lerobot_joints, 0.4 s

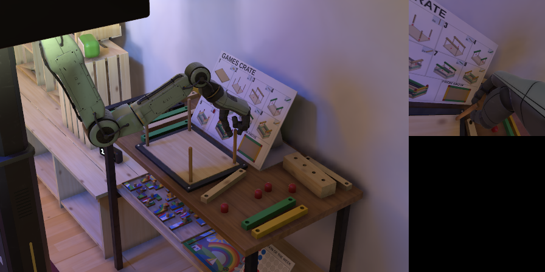R joints 14 11 106 -10 -80 15, 622 -155 146, 2 -1 -100, 86 -51 2, 4, tips 16 39 148, 27 72 151, 8 54 84, -13 50 75. Torso joints 745. Base. Camera -604 -1616 1289, 51 68 -52, 80 -60 0
{"j1.pos": 14.1, "j2.pos": 10.8, "j3.pos": 106.1, "j4.pos": -10.5, "j5.pos": -80.0, "j6.pos": 15.1, "grip.pos": 4, "thumb_x.pos": 15.5, "thumb_y.pos": 39.4, "thumb_z.pos": 148.3, "index_x.pos": 26.9, "index_y.pos": 72.1, "index_z.pos": 150.7, "middle_x.pos": 8.3, "middle_y.pos": 53.6, "middle_z.pos": 84.2, "ring_x.pos": -13.5, "ring_y.pos": 50.2, "ring_z.pos": 75.1, "t1.pos": 744.9, "forward.pos": 0.0, "left.pos": 0.0, "turn_left.pos": 0.0}

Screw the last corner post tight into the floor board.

{"j1.pos": 14.1, "j2.pos": 10.8, "j3.pos": 106.1, "j4.pos": -10.4, "j5.pos": -80.0, "j6.pos": 15.1, "grip.pos": 0, "thumb_x.pos": 14.1, "thumb_y.pos": 52.8, "thumb_z.pos": 147.4, "index_x.pos": 30.0, "index_y.pos": 59.3, "index_z.pos": 148.8, "middle_x.pos": 8.3, "middle_y.pos": 53.6, "middle_z.pos": 83.8, "ring_x.pos": -13.5, "ring_y.pos": 50.2, "ring_z.pos": 75.2, "t1.pos": 744.9, "forward.pos": 0.0, "left.pos": 0.0, "turn_left.pos": 0.0}
